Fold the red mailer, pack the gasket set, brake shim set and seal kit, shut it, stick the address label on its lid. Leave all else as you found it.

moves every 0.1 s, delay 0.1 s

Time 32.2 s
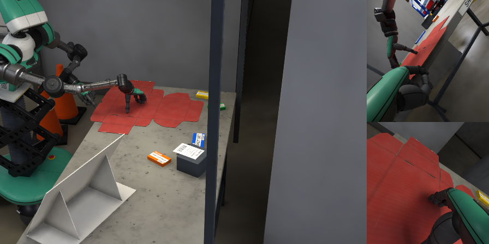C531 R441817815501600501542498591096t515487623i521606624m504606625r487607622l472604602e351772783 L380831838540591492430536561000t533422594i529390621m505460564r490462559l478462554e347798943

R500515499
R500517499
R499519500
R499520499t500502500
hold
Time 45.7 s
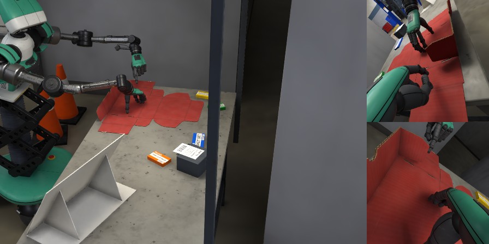C531 R441818815503600501542497591096t515487622i521606624m504607625r487607622l472604602e351772783 L445812886509599491476511596000t533422594i529391621m505460564r490462559l478462554e362775944

L552516505505483490500
L537529500504488493500
L521533497
L510526497501498498500
L504516499
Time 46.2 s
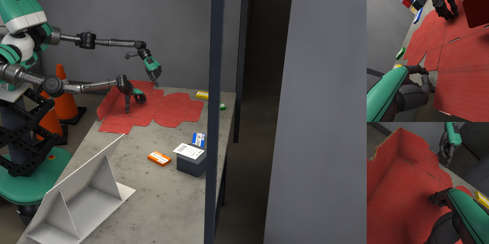C531 R441818815503600501542497591096t515487622i521606624m504606625r487607622l472604602e351772783 L466819888524597502453510588000t533422594i529390621m505460564r490462559l478462554e367775934

hold
Li500502501
L504506499i500502501
hold
Li500502501
Rm499502502
Li500502501
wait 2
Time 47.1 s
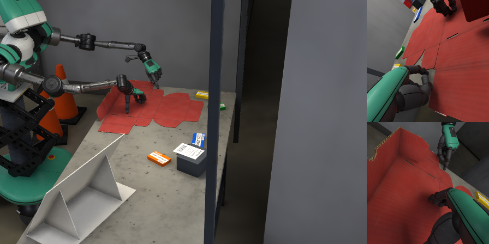C531 R441818815503600502542497591096t515487622i521606624m504606625r487607622l472604602e351772783 L466821888526597501453511588000t533422594i529390621m505460564r490462559l478462554e367776934

hold
hold
Li501502501
hold
hold
hold
Rm499502501
hold
hold
Li500502501
hold
hold
hold
Li500501500
hold
hold
hold
Li500502501
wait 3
L502505497
L502504494501501501500
L501504492
L502505491i501501500
L502506493498501502500
